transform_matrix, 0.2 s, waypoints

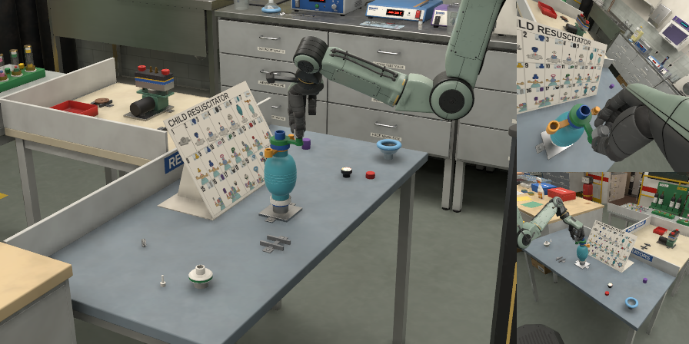R 515 165 259, 0 0 -100, 75 -66 0, 17, tips 19 38 149, 31 73 150, 8 74 150, -14 52 68. Base. Camera -903 1617 994, 68 -62 -39, -68 -73 -2
matrix: 0.659 0.752 -0.003 0.515 0.752 -0.659 0.002 0.165 -0.001 -0.003 -1.000 0.259; gripper: 0.017; thumb: 0.019 0.038 0.149; index: 0.031 0.073 0.150; middle: 0.008 0.074 0.150; ring: -0.014 0.052 0.068
base: 0.000 0.000 0.000

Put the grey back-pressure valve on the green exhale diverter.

matrix: 0.657 0.754 -0.002 0.515 0.754 -0.657 0.003 0.165 0.001 -0.004 -1.000 0.255; gripper: 0.002; thumb: 0.020 0.053 0.144; index: 0.030 0.066 0.148; middle: 0.008 0.067 0.147; ring: -0.014 0.051 0.068
